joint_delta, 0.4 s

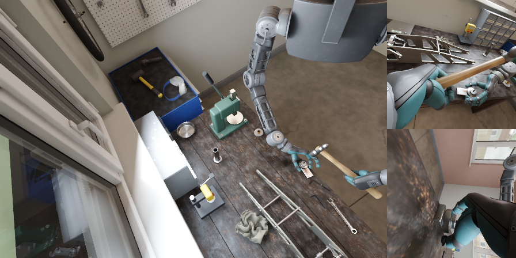R joints 2 12 -39 76 90 -37 -158, 417 59 26, 69 48 -54, -52 85 9, 55, tips 17 20 124, 21 74 125, 4 106 125, -13 107 121. L joints 14 39 -22 86 86 -76 -6, 444 211 162, -56 -48 -67, -79 55 26, 0, tips 11 -60 110, 20 -41 103, 6 -40 69, -11 -38 62. Torso joints 664. Base. Camera 968 -103 1243, -43 -35 -83, -36 91 -20

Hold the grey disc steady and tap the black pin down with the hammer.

R500499500500500500499507t499492500i500508500m500500500 L502496503490511496492500t506479484i496507494m501500494r501500496 B500500500
